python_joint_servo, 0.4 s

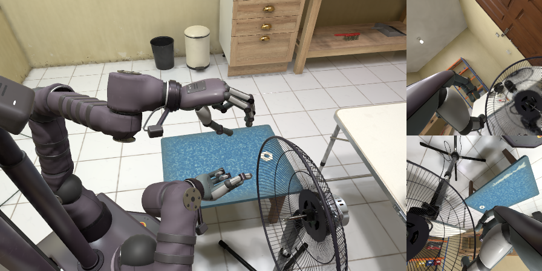R joints -46 -59 -11 133 110 -69 71, 342 -368 817, 85 -52 11, 31 32 -89, 36, tips 15 4 134, 15 74 124, 7 35 80, -9 32 70, -22 32 62. L joints -61 20 26 83 -71 46 61, 324 -337 1006, 45 -45 -78, -52 58 -63, 34, tips 15 -17 139, 24 -66 140, 6 -66 141, -9 -32 70, -22 -32 62. Torso joints 44. Camera -80 -558 1406, 57 45 -69, 61 -79 -2
right.servo_j([-0.795, -1.035, -0.193, 2.317, 1.915, -1.205, 1.247])
right.gripper.move(0.036)
right.move_thumb(0.015, 0.004, 0.134)
right.move_index(0.015, 0.074, 0.124)
right.move_middle(0.007, 0.035, 0.080)
right.move_ring(-0.009, 0.032, 0.070)
right.move_little(-0.022, 0.032, 0.062)
left.servo_j([-1.057, 0.356, 0.447, 1.449, -1.236, 0.794, 1.068])
left.gripper.move(0.034)
left.move_thumb(0.015, -0.017, 0.139)
left.move_index(0.024, -0.066, 0.140)
left.move_middle(0.006, -0.066, 0.141)
left.move_ring(-0.009, -0.032, 0.070)
left.move_little(-0.022, -0.032, 0.062)
torso.move(0.044)

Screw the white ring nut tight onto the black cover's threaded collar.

right.servo_j([-0.856, -0.728, -0.291, 2.365, 1.798, -1.060, 1.213])
right.gripper.move(0.031)
right.move_thumb(0.015, 0.008, 0.127)
right.move_index(0.015, 0.074, 0.123)
right.move_middle(0.007, 0.034, 0.080)
left.servo_j([-0.932, 0.101, 0.429, 1.713, -1.048, 0.766, 0.969])
left.move_middle(0.006, -0.067, 0.141)
left.move_little(-0.022, -0.032, 0.063)
